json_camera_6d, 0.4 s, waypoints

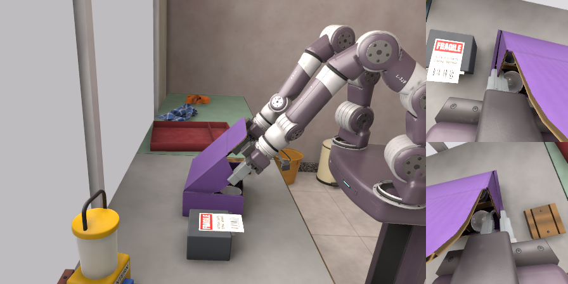R 81 26 1140, -67 69 29, 6 -33 94, 16. L 60 109 936, -67 68 29, 4 -36 93, 2. Base. Camera 566, 6 -93 -36
{"right": {"position": [0.081, 0.026, 1.140], "rotation": [-0.741, -0.647, -0.181, 0.063, -0.334, 0.940], "gripper": 0.016}, "left": {"position": [0.060, 0.109, 0.936], "rotation": [-0.738, -0.639, -0.216, 0.041, -0.362, 0.931], "gripper": 0.002}, "base": [0.000, 0.000, 0.000]}

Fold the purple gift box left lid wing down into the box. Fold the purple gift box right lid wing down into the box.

{"right": {"position": [0.108, -0.013, 1.167], "rotation": [-0.789, -0.591, -0.169, 0.027, -0.307, 0.951], "gripper": 0.026}, "left": {"position": [0.060, 0.108, 0.936], "rotation": [-0.734, -0.643, -0.218, 0.039, -0.361, 0.932], "gripper": 0.000}, "base": [0.000, 0.000, -0.001]}
